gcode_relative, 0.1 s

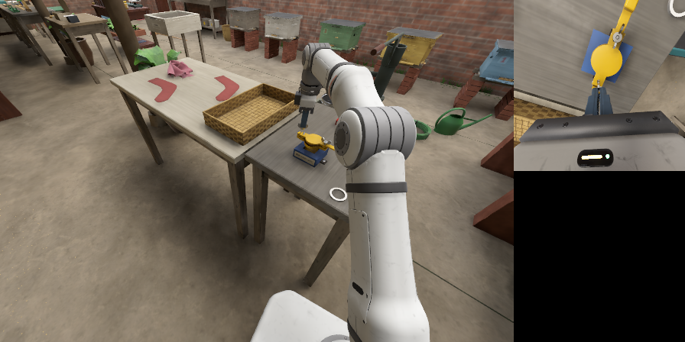R 638 347 131, 1 0 -100, -97 -24 -1, 3. Base. Camera -6 189 536, 61 34 -72, 49 -87 0

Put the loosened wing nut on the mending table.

G91 G1 X-4.8 Y12.7 Z-7.2 A0.0 B0.0 C-3.3 S0.0
